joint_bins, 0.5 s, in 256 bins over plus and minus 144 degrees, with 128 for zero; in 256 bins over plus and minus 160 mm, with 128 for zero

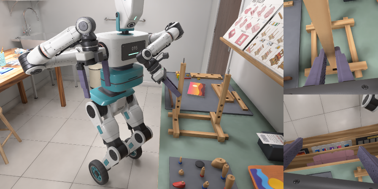R joints 147 88 -109 121 -70 114 -157, 313 -394 1024, 14 3 -99, -26 97 0, 128. L joints 115 -14 -108 83 -98 99 128, 493 -32 943, 57 41 -71, 58 -81 0, 20. Torso joints 271. Base. Camera 961 -850 1379, -59 68 -44, 74 67 3

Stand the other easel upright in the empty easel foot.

128 128 128 128 128 128 128 255 127 128 127 129 127 127 130 0 128 128 128 128
